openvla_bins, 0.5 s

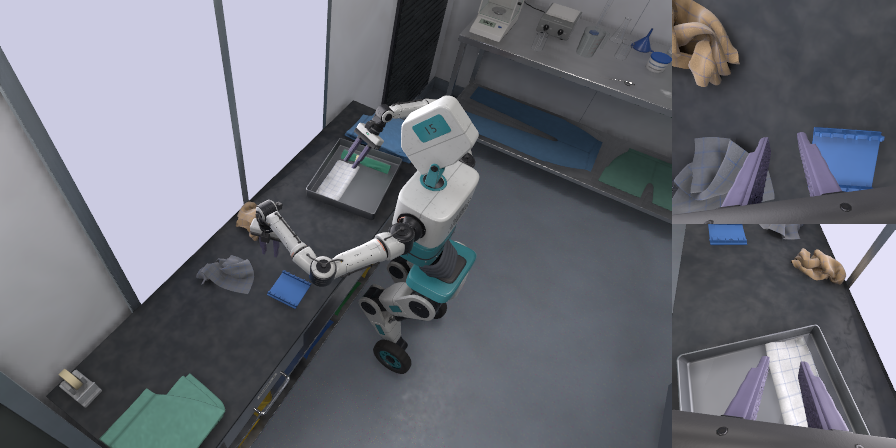R 66 -273 2079, -54 74 39, -64 -67 38, 41. L -261 111 1866, -6 62 79, 96 24 -11, 38. Base. Camera 1639, 6 -62 -78

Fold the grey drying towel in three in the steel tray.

129 137 106 101 119 152 71 95 166 100 128 125 124 69 128 128 128
